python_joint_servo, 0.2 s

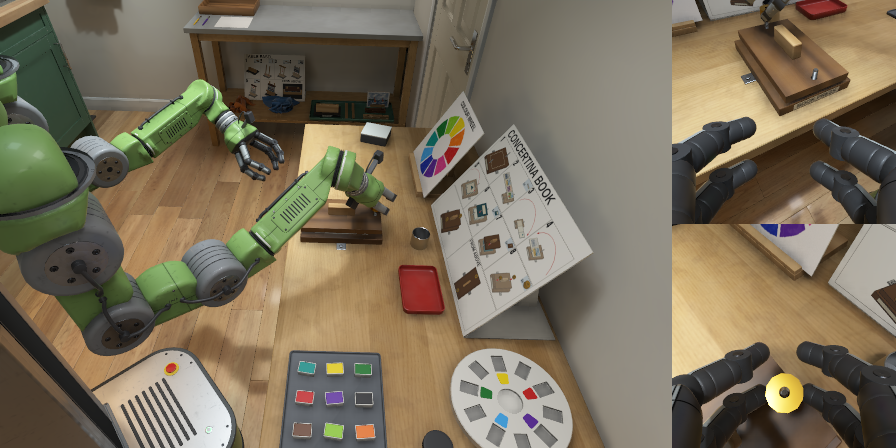R joints 3 1 69 48 35 -91 106, 711 -195 888, 67 10 -73, 15 -99 0, 19, tips 18 -18 147, 18 17 147, -18 20 147, -18 -20 147. L joints 10 -15 97 24 91 -112 54, 572 80 897, 26 -77 -58, -95 -32 0, 42, tips 18 29 147, 18 -29 146, -18 -29 146, -18 29 147. Torso joints 565. Base. Camera 92 -711 1539, 50 54 -68, 75 -66 3
right.servo_j([0.049, 0.024, 1.198, 0.845, 0.608, -1.583, 1.853])
right.gripper.move(0.019)
right.move_thumb(0.018, -0.018, 0.147)
right.move_index(0.018, 0.017, 0.147)
right.move_middle(-0.018, 0.020, 0.147)
right.move_ring(-0.018, -0.020, 0.147)
left.servo_j([0.179, -0.266, 1.686, 0.415, 1.584, -1.963, 0.938])
left.gripper.move(0.042)
left.move_thumb(0.018, 0.029, 0.147)
left.move_index(0.018, -0.029, 0.146)
left.move_middle(-0.018, -0.029, 0.146)
left.move_ring(-0.018, 0.029, 0.147)
torso.move(0.565)
base.move(0.000, 0.000, 0.000)

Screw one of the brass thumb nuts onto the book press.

right.servo_j([0.049, 0.026, 1.189, 0.843, 0.604, -1.571, 1.847])
right.move_middle(-0.018, -0.004, 0.137)
right.move_ring(-0.018, 0.003, 0.138)
left.move_thumb(0.018, 0.029, 0.146)
left.move_index(0.018, -0.029, 0.147)
